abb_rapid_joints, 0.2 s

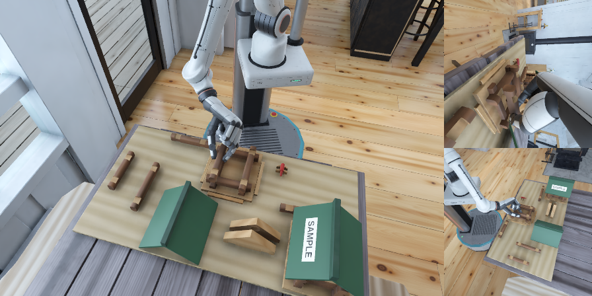R joints 48 25 124 -74 -63 -10, 568 -263 87, 71 -28 -64, 37 93 0, 6, tips 22 46 176, 22 84 178, 9 64 89, -15 61 79, -31 59 72. Torso joints 473. Base. Camera 1177 -322 872, -63 7 -77, 10 99 0
MoveAbsJ [47.9,25.3,124.1,-74.1,-63.4,-9.7], vmax, fine, tool0;
g_MoveTo 6.4;
Set_thumb [21.5,46.3,175.8];
Set_index [22.3,84.3,177.6];
Set_middle [9.3,63.7,89.0];
Set_ring [-14.6,60.6,79.3];
Set_little [-31.1,59.3,72.0];
Set_torso [472.8];
Set_base [0.0,0.0,0.0];

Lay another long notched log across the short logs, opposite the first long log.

MoveAbsJ [48.1,26.8,123.8,-72.8,-64.2,-10.9], vmax, fine, tool0;
g_MoveTo 0.0;
Set_thumb [22.5,59.3,172.2];
Set_index [24.0,72.1,173.8];
Set_middle [9.2,63.8,89.6];
Set_ring [-14.5,60.4,79.4];
Set_little [-30.2,58.9,72.4];
Set_base [0.1,0.0,0.0];
